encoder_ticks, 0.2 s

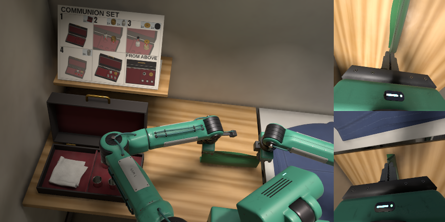R joints 82 30 -88 104 -110 85 -16, 597 -85 98, 23 0 -97, -97 -1 -23, 2. L joints 81 38 -87 107 70 -85 -20, 598 143 98, 23 -1 -97, -97 -1 -23, 2. Torso joints 598. Base. Camera -328 281 1355, 66 3 -75, 11 -99 6
2981,2394,1044,3235,792,3021,1863,2,2968,2482,1062,3267,2843,1084,1820,2,598,0,0,2048

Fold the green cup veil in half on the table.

2943,2422,1007,3339,677,2999,1956,0,2925,2511,1030,3369,2724,1105,1910,1,598,0,0,2048
